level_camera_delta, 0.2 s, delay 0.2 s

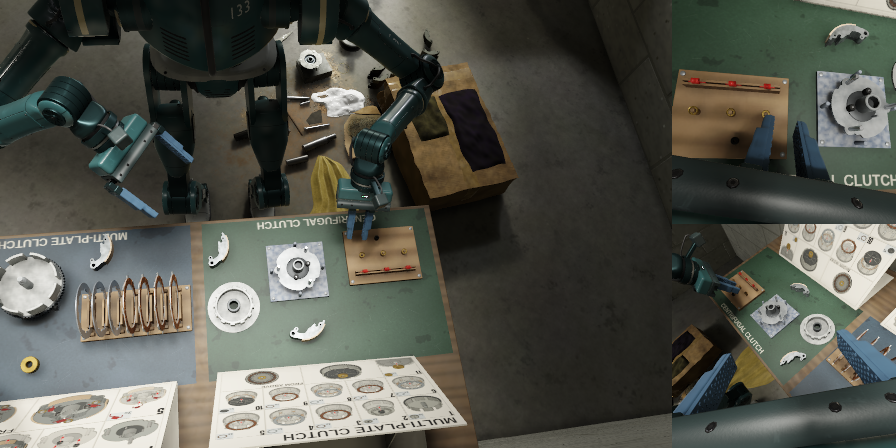R -181 917 430, 68 67 -31, -41 -1 -91, 110. L 189 1125 434, -2 82 -57, -100 -1 3, 22. Base. Camera 2036, 12 92 37, 99 -13 0

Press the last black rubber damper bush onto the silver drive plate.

R493511501500514500500 L554523533491495500500 B500500500
